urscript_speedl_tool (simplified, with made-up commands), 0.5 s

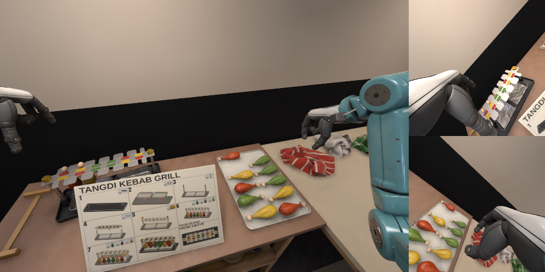R 326 309 396, 1 100 0, -10 0 100, 21, tips 15 22 124, 15 72 125, 6 43 74. L -411 228 327, 0 100 0, 9 0 -100, 71, tips 15 12 123, 16 -105 124, 6 -43 74. Base. Head -6 36. Camera 643, 0 59 81, 100 0 0

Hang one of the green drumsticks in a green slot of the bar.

right: speedl(in_tool([0.000, 0.000, 0.000, 0.00, 0.00, 0.00]), a=5)
right: rq_move(200)
right: set_thumb([0.000, 0.000, 0.000])
right: set_index([0.000, 0.000, 0.000])
right: set_middle([0.000, 0.000, 0.000])
left: speedl(in_tool([0.000, 0.000, 0.000, 0.00, 0.00, 0.00]), a=5)
left: rq_move(66)
left: set_thumb([0.000, 0.000, 0.000])
left: set_index([0.000, 0.000, 0.000])
left: set_middle([0.000, 0.000, 0.000])
set_base([0.007, -0.269, -0.454])
set_head([0.00, 0.00])
